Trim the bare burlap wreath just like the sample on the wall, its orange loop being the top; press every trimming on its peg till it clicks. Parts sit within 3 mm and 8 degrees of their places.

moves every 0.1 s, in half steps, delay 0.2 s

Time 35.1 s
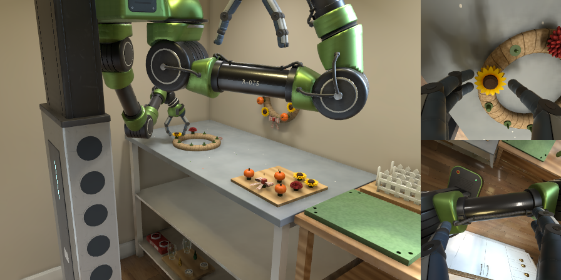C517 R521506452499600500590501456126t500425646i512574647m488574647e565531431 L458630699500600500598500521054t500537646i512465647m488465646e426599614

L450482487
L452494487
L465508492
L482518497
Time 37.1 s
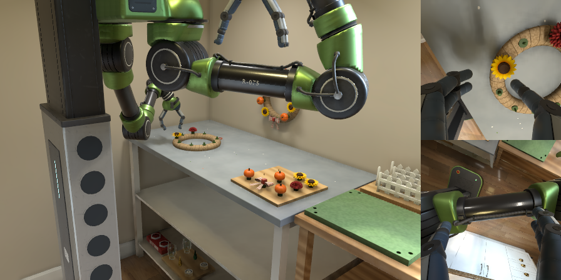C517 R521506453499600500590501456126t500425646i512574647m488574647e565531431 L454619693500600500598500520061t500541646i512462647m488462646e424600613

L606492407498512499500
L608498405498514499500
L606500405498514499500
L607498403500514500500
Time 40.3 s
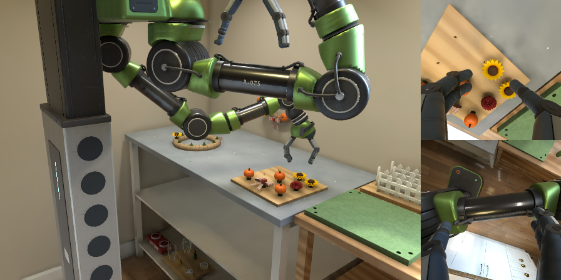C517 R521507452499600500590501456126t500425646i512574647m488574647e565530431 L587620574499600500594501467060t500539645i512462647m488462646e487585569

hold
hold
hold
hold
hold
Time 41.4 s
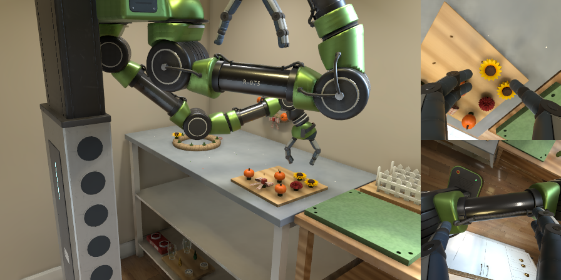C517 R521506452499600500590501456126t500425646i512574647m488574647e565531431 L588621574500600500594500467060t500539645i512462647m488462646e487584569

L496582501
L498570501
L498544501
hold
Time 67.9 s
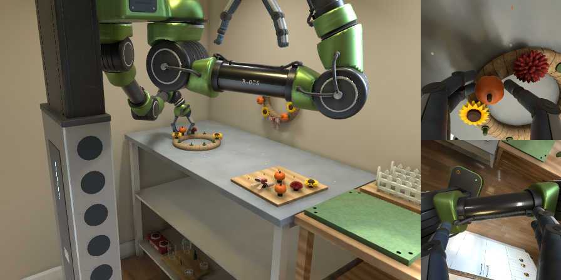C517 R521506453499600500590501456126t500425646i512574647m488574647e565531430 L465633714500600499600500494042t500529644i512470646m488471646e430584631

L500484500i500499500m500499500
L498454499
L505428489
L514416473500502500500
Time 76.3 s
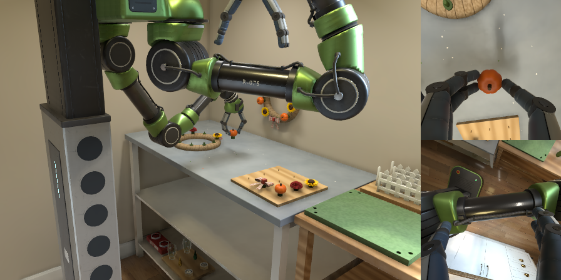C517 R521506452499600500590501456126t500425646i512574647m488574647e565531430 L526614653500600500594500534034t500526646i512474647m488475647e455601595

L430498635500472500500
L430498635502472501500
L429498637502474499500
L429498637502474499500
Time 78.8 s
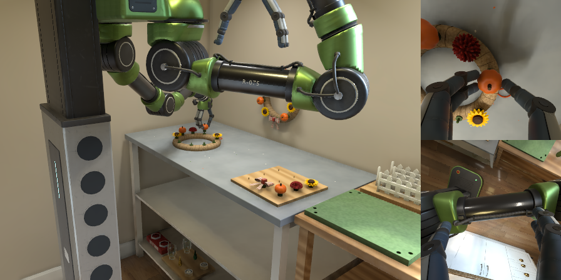C517 R521506452499600500590501456126t500425646i512574647m488574647e565531430 L494626721500600500571500570034t500526646i512474647m488475647e447579630

hold
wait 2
L499500498
hold
hold
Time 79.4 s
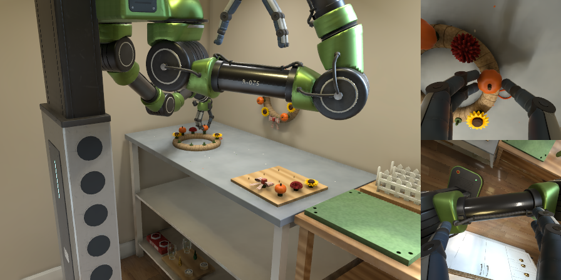C517 R521506452499600500590501456126t500425646i512574647m488574647e565531430 L494627721500600500571500570034t500526646i512474647m488475647e447579630

hold
L499502498t500492497i500508498m500508497
L499506498t500481493i500516495m500516494
L499512498t500470486i500525491m500524490
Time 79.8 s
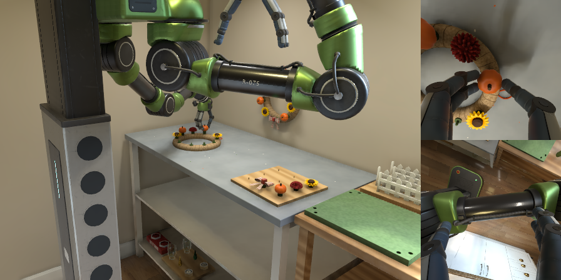C517 R521506452499600500590501456126t500425646i512574647m488574647e565531430 L494627721500600500571500570034t500526646i512474647m488475647e447579630

L498516499t500467484i500528489m500527489
L498524499
L499534498
L499536498
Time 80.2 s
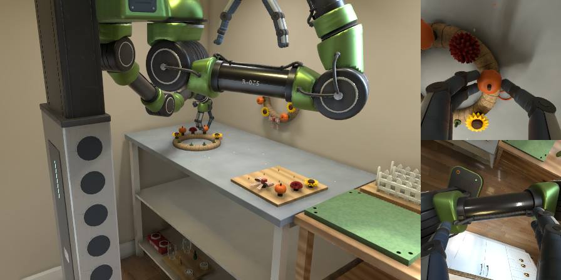C517 R521506452499600500590501456126t500425646i512574647m488574647e565531430 L494628721500600500571500570031t500524644i512475646m488476646e447579629

Li500527490m500526491
hold
L497532497
hold
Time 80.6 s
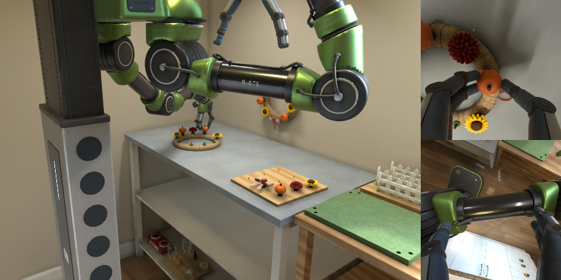C517 R521507451499600501590501456126t500425646i512574647m488574647e565531431 L494629721500600501571499570031t500523644i512474646m488476645e447578630

hold
Lt500483494i500515496m500514496
Lt500499500i500501500m500501500
Lt500501500i500499500m500499500
Lt500503500i500498500m500498500
Lt500503500i500496500m500497500
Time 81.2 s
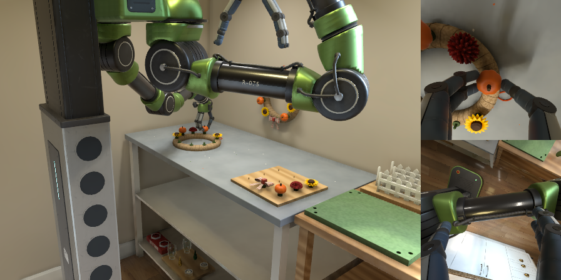C517 R521507451499600501590501456126t500425646i512574647m488574647e566531431 L494629721500600501571499570033t500524644i512473646m488475645e447578630

Lt500509501i500493501m500492501
Lt500508501
Lt500507501m500494501
Li500498500
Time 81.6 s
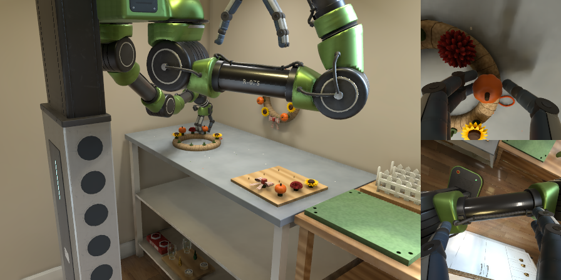C517 R522506453499600500590501456126t500425646i512574647m488574647e565531430 L494634721500600500571500570038t500527644i512471646m488472645e447579629

hold
L500484500t500501500
L498454499t500501500
L503426489500502500500
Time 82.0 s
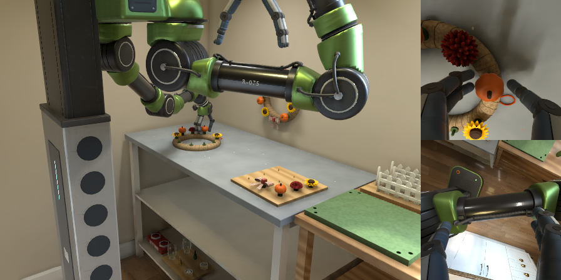C517 R521506452499600500590501456126t500425646i512574647m488574647e565531430 L494633721500600500571500570052t500535645i512466647m488466646e447579629

L511416472500504500500
L524424447500508500500
L539440418500512500500
L553458395500516500500
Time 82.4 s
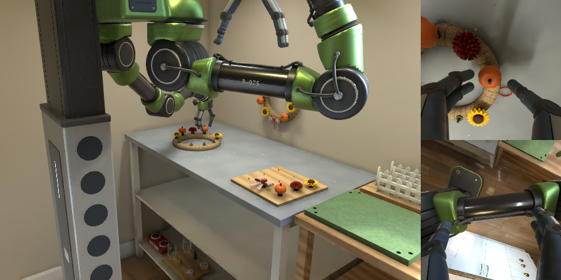C517 R521506452499600500590501456126t500425646i512574647m488574647e565531430 L495624720500600500572500570053t500536645i512465647m488466646e447580629

L560478378498520499500
L565490369498522501500
L566496365498524501500
L566498363498526501500
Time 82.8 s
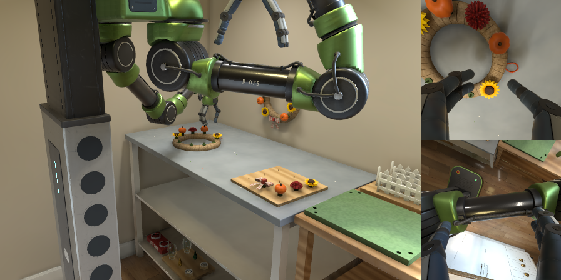C517 R521506452499600500590501456126t500425646i512574647m488574647e565531430 L502616705500600501577499564053t500536645i512465647m488466646e449587621

L566500365498526499500
L568500366498528499500
L568500366498528499500
L566500365498530499500
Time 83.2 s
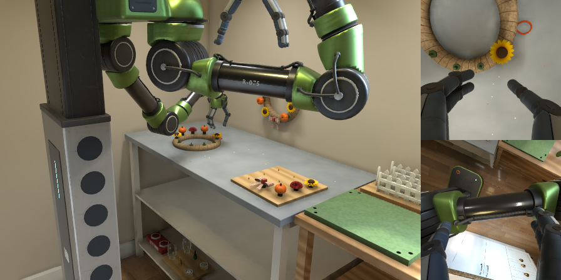C517 R521506452499600500590501456126t500425646i512574647m488574647e565531430 L513616683500600501585500552053t500536645i512465647m488466646e452595609

L566500365498530499500
L566500365498530499500
L566500365498530499500
L566498365500532500500
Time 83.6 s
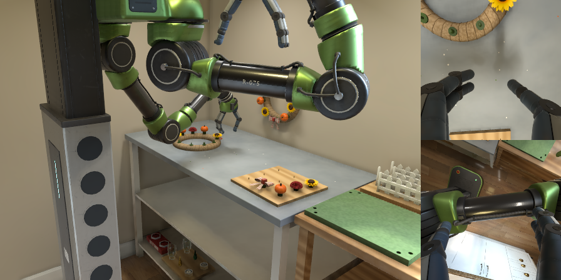C517 R521506452499600500590501456126t500425646i512574647m488574647e565531430 L524616661500600500593500538053t500536645i512465647m488466646e454600599

L565500367500532500500
L565500367498532499500
L565498367498532499500
L566498365498532499500
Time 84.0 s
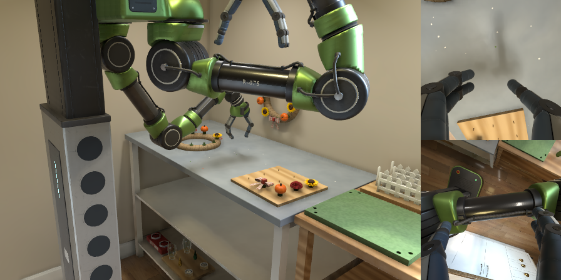C517 R521506452499600500590501456126t500425646i512574647m488574647e565531430 L535616639500600501598500521053t500536645i512465647m488466646e457602590

L566498365498534499500
L566500365498534499500
L565500367498532499500
L565500367500532500500
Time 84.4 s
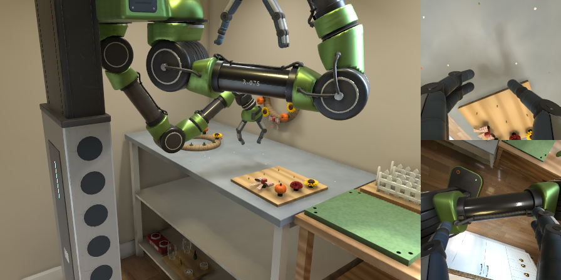C517 R521506452499600500590501456126t500425646i512574647m488574647e565531431 L544616620500600500600500506053t500536645i512465647m488466646e461602583

L565498367501530498500
L565498367499530498500
L566498365499530498500
L566498365498530499500
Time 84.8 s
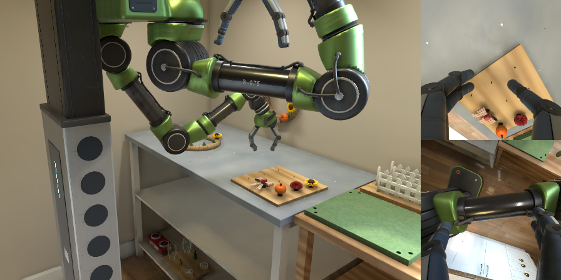C517 R521506452499600500590501456126t500425646i512574647m488574647e565531431 L557616595499600501599501485053t500536645i512465647m488466646e466601576

L566500365498530499500
L565502367498528499500
L563508369498526499500
L556516383501522498500
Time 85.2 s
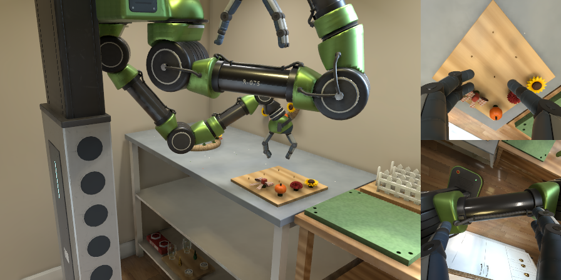C517 R521506452499600500590501456126t500425646i512574647m488574647e565531431 L568616574500600500595500469053t500536645i512465647m488466646e473597568

L543526406501518498500
L527526437
hold
L504506487
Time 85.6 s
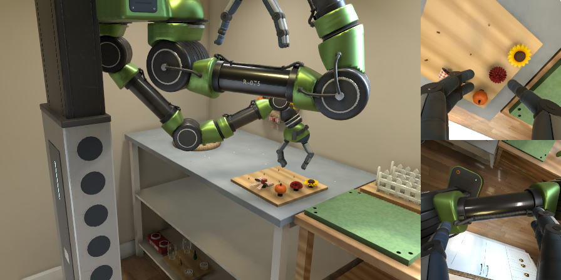C517 R521507452499600500590501456126t500425646i512574647m488574647e565531431 L577618554499600501590501456053t500536645i512465647m488466646e480592561

hold
hold
hold
L498534501
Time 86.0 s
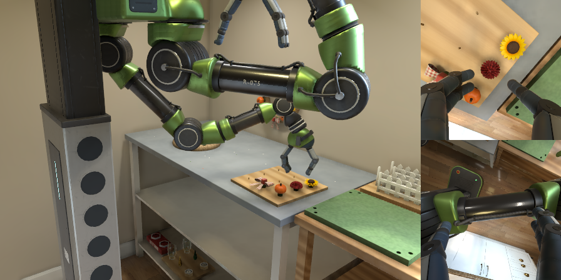C517 R521506452499600500590501456126t500425646i512574647m488574647e565530431 L579621550500600500589500454053t500536645i512465647m488466646e481591559

L498568501
L498584501500502500500
L498572501
L498546501
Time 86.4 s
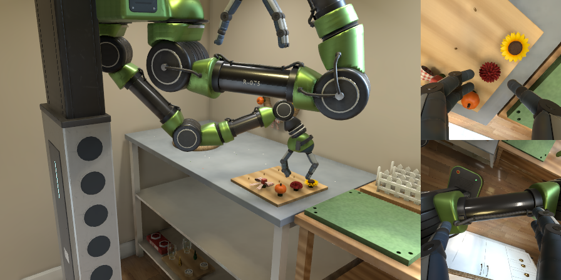C517 R521507452499600500590501456126t500425646i512574647m488574647e565531431 L579627550500600500589500454053t500536645i512465647m488466646e480592559

hold
hold
hold
hold
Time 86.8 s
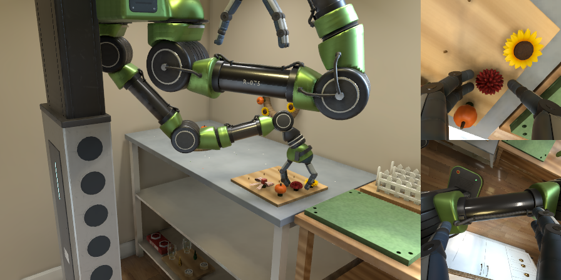C517 R521506452499600500590501456126t500425646i512574647m488574647e565531431 L579635550500600500589500453053t500536645i512465647m488466646e478593559

Lt500496500i500504500m500504500
L496498501t500495500i500505500m500505500
Li500505500m500505500
L496492501t500495500i500505500m500505500
L495464503t500495500i500505500m500505500
L494434507i500505500m500505500
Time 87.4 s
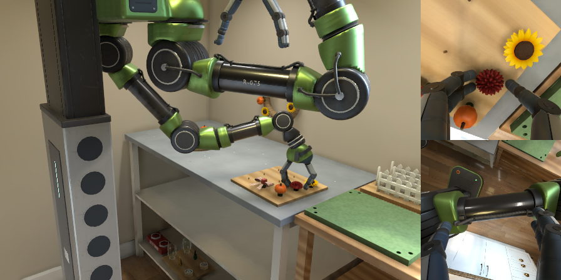C517 R521506452499600500590501456126t500425646i512574647m488574647e565531431 L579635550500600500589500454045t500532645i512469647m488469647e478594559

L488412517500498500500t500499500i500501500m500501500
L482408532
L470418551
L458434571500496500500
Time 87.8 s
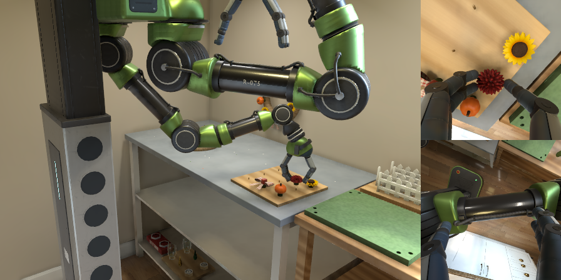C517 R521506452499600500590501456126t500425646i512574647m488574647e565531431 L579627551500600500589500454040t500529646i512472647m488473647e479593560

L444454594500494500500
L435470610
L428484622499494502500
L426492628499494502500
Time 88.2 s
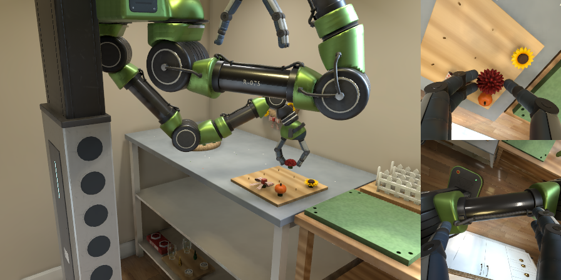C517 R521507452499600500590501456126t500425646i512574647m488574647e565531431 L574616559501600500589500455041t500530646i512471647m488472647e478594564

L423498629499492502500
L425498630500492500500i500502500m500501500
L423500629500492500500
L423498629500492500500
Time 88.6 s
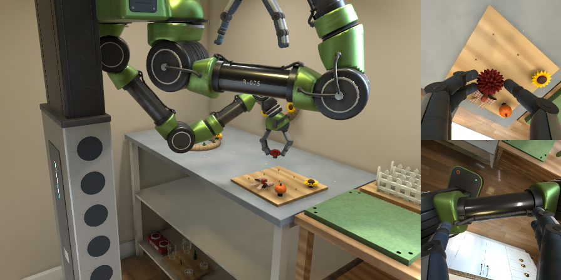C517 R521506452499600500590501456126t500425646i512574647m488574647e565531431 L562614581500600500591500459041t500530645i512472647m488472647e471598572

L423500631499492502500t500498500
L425498630499490502500
L425500630501492502500
L425500630502492501500i500501499
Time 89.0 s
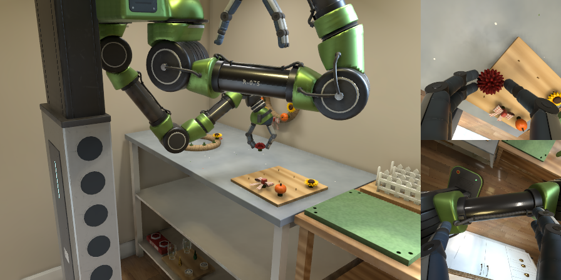C517 R521506452499600500590501456126t500425646i512574647m488574647e565531431 L550614602501600499593499463040t500529646i512472647m488472647e464601580

L423500629502492501500
L423498629500490500500
L423498629500490500500
L425498630500490500500
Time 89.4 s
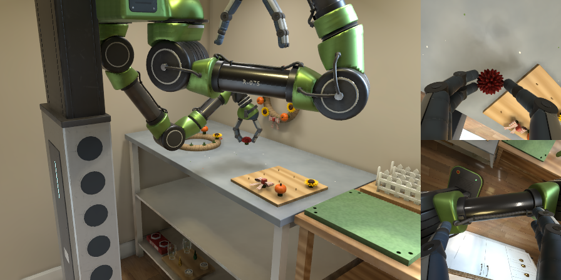C517 R521506452499600500590501456126t500425646i512574647m488574647e565531430 L539614623500600500595500467040t500529646i512472647m488472647e459601588

L425498630500492500500
L425498630502492501500
L423498629502492501500
L423500629502492501500
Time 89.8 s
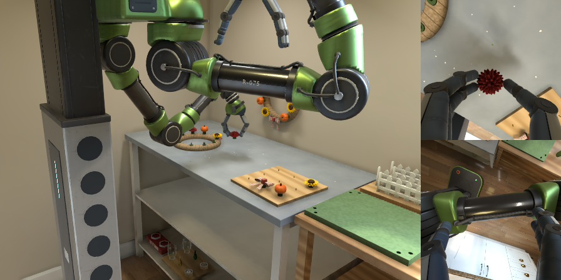C517 R521506452499600500590501456126t500425646i512574647m488574647e565531430 L527614644500600499596500473040t500529646i512472647m488472647e455600598

L425500630500492500500
L427502624500492500500
L436502608
L449502585502496501500
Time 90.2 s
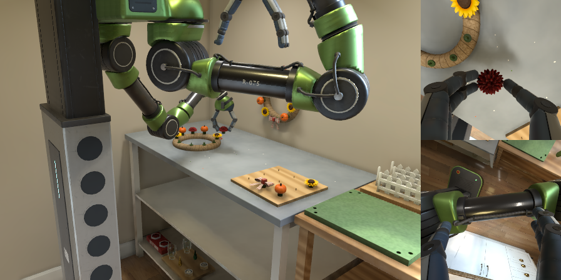C517 R521506452499600500590501456126t500425646i512574647m488574647e565531430 L516614666500600500597500477039t500529646i512472646m488472647e452596608

L467502553
L482500526502498501500
hold
hold
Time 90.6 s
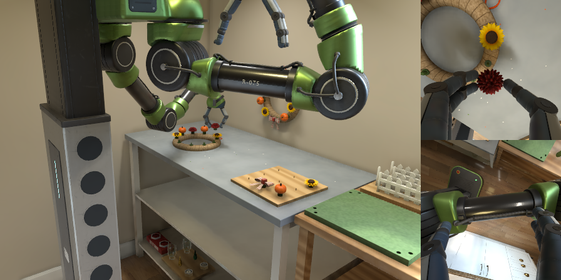C517 R521506452499600500590501456126t500425646i512574647m488574647e565531430 L507614681500600499598500479039t500529646i512472646m488472647e449591616

hold
hold
L499536498
L497570497i500502500m500501499
L497586497
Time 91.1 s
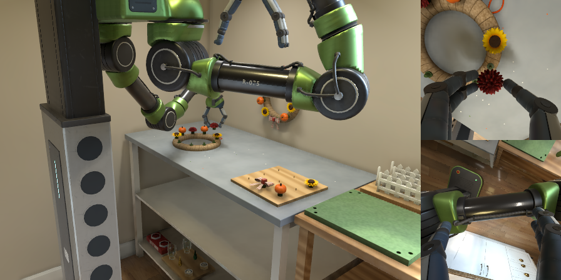C517 R521506452499600500590501456126t500425646i512574647m488574647e565531430 L506614682500600500598500480039t500529646i512472646m488472647e449591616

L497574497m500501500
L498552499i500501500
L498536499
L498520499
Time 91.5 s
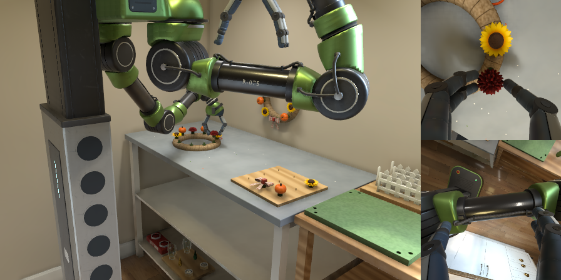C517 R521506452499600500590501456126t500425646i512574647m488574647e565531430 L506626682500600500598500480039t500529646i512473647m488473646e447594614

hold
hold
hold
hold
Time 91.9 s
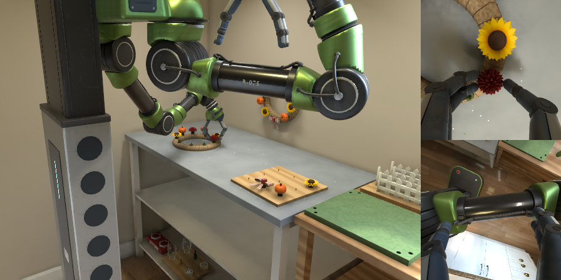C517 R521506452499600500590501456126t500425646i512574647m488574647e565531430 L506630682500600500598500480039t500529646i512472647m488473647e447595613

hold
Lt500501500i500501500m500501500
Lt500502500i500498500m500498500
Lt500503500i500497500m500497500
Lt500504500i500496500m500496500
Lt500503500
Lm500498500
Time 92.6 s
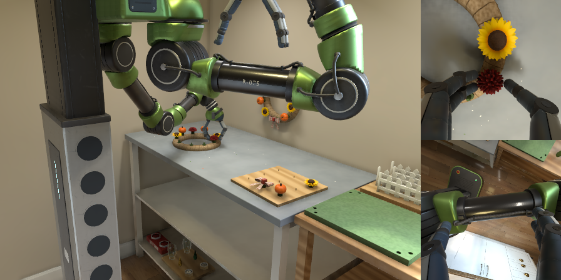C517 R521506452499600500590501456126t500425646i512574647m488574647e565531430 L506630682500600500598500480042t500530646i512471647m488472647e447595613

hold
L496490501
L494472500
L482458503
L469456505
L458468508
